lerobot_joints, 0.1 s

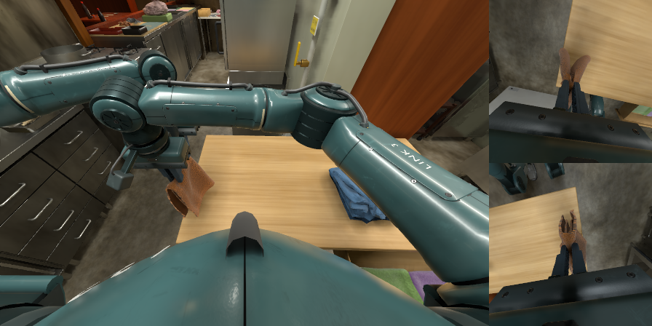R joints 89 -16 -84 82 81 -98 97, 349 172 1017, 12 -1 -99, 0 100 -1, 8. L joints 96 42 -93 103 101 -94 -119, 429 171 1018, -12 0 -99, 0 -100 0, 8. Torso joints 420. Base. Head 0 49. Camera 107 0 1345, 66 0 -75, 0 -100 0
{"right_j1.pos": 88.8, "right_j2.pos": -15.9, "right_j3.pos": -83.7, "right_j4.pos": 81.6, "right_j5.pos": 81.3, "right_j6.pos": -97.6, "right_j7.pos": 96.6, "right_grip.pos": 8, "left_j1.pos": 96.2, "left_j2.pos": 42.3, "left_j3.pos": -92.6, "left_j4.pos": 103.4, "left_j5.pos": 100.9, "left_j6.pos": -94.1, "left_j7.pos": -118.9, "left_grip.pos": 7, "t1.pos": 420.3, "forward.pos": 0.0, "left.pos": 0.0, "turn_left.pos": 0.0, "pan.pos": 0.1, "tilt.pos": 48.8}

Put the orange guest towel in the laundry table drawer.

{"right_j1.pos": 88.8, "right_j2.pos": -15.9, "right_j3.pos": -83.7, "right_j4.pos": 81.8, "right_j5.pos": 81.3, "right_j6.pos": -97.7, "right_j7.pos": 96.8, "right_grip.pos": 4, "left_j1.pos": 96.2, "left_j2.pos": 42.4, "left_j3.pos": -92.5, "left_j4.pos": 103.6, "left_j5.pos": 100.9, "left_j6.pos": -94.0, "left_j7.pos": -118.9, "left_grip.pos": 4, "t1.pos": 420.3, "forward.pos": -1.1, "left.pos": 0.0, "turn_left.pos": 0.0, "pan.pos": 0.1, "tilt.pos": 48.8}
